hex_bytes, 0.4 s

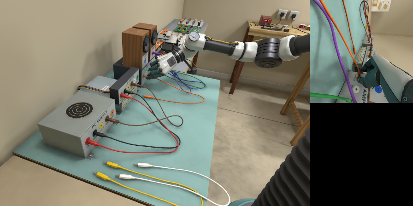R 0 408 767, -79 59 19, -29 -8 -96, 0, tips 13 36 125, 16 57 126, 7 45 63, -10 43 56, -22 41 51. Base. Camera 464, 4 59 81, 100 -6 0

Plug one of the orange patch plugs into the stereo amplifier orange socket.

7DC7FA82C800800800FFF7FF80F7F88017F17FA800800800800800800800800800800800800
